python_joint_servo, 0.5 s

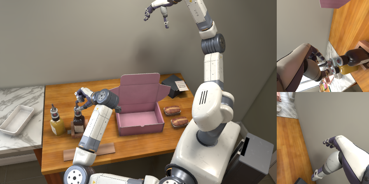R joints 141 51 -86 68 -87 108 -161, 495 -381 1355, 0 0 -100, 100 0 0, 96, tips 15 -12 123, 21 106 124, 4 106 125, -13 107 122, -28 104 102. L joints 75 20 -57 104 27 -94 -5, 633 63 1054, 56 49 -67, -66 75 0, 20, tips 15 -23 124, 15 -71 126, 6 -44 74, -10 -40 66, -21 -39 60. Torso joints 612. Base. Camera 60 585 1900, 32 -64 -70, -85 -52 9
right.servo_j([2.465, 0.882, -1.495, 1.194, -1.519, 1.878, -2.816])
right.gripper.move(0.096)
right.move_thumb(0.015, -0.012, 0.123)
right.move_index(0.021, 0.106, 0.124)
right.move_middle(0.004, 0.106, 0.125)
right.move_ring(-0.013, 0.107, 0.122)
right.move_little(-0.028, 0.104, 0.102)
left.servo_j([1.314, 0.344, -1.003, 1.823, 0.475, -1.636, -0.080])
left.gripper.move(0.020)
left.move_thumb(0.015, -0.023, 0.124)
left.move_index(0.015, -0.071, 0.126)
left.move_middle(0.006, -0.044, 0.074)
left.move_ring(-0.010, -0.040, 0.066)
left.move_little(-0.021, -0.039, 0.060)
torso.move(0.612)
base.move(0.000, 0.000, 0.000)

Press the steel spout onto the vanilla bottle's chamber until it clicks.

left.servo_j([1.309, 0.293, -0.806, 1.646, 0.726, -1.694, -0.015])
left.gripper.move(0.019)
left.move_thumb(0.015, -0.022, 0.124)
left.move_index(0.015, -0.072, 0.126)
left.move_ring(-0.010, -0.041, 0.065)
